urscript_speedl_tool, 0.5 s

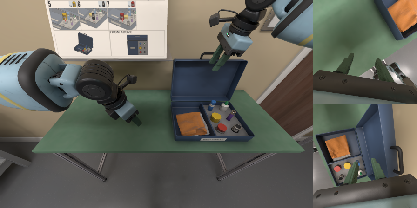R 235 177 415, -13 96 25, 1 -25 97, 36. L -91 326 259, 22 95 23, 70 1 -72, 60. Base. Head 0 44. Camera 457, 0 69 72, 100 0 0

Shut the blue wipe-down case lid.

speedl(in_tool([-0.019, 0.169, -0.040, -0.05, -0.21, -0.01]), a=5) # right
rq_move(172) # right
speedl(in_tool([-0.173, -0.086, -0.072, 0.09, -0.19, -0.51]), a=5) # left
rq_move(116) # left
set_base([0.000, 0.000, 0.000])
set_head([0.00, 0.00])
